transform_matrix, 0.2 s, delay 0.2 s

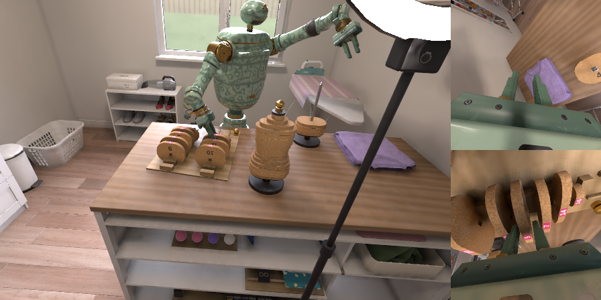R 394 -526 906, 37 29 -88, -63 78 -1, 27. L 697 19 1286, 66 -27 -70, -71 7 -70, 29. Base. Camera 1149 -1144 1443, -62 57 -53, 66 75 5
right matrix: -0.682 -0.630 0.370 0.394 -0.558 0.776 0.294 -0.526 -0.472 -0.006 -0.881 0.906; gripper: 0.027
left matrix: -0.242 -0.708 0.664 0.697 -0.960 0.073 -0.272 0.019 0.144 -0.702 -0.697 1.286; gripper: 0.029
base: 0.000 0.000 0.000

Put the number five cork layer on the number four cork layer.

right matrix: -0.683 -0.630 0.369 0.394 -0.563 0.776 0.285 -0.526 -0.466 -0.013 -0.885 0.906; gripper: 0.007
left matrix: -0.242 -0.708 0.663 0.697 -0.959 0.073 -0.272 0.019 0.144 -0.702 -0.697 1.286
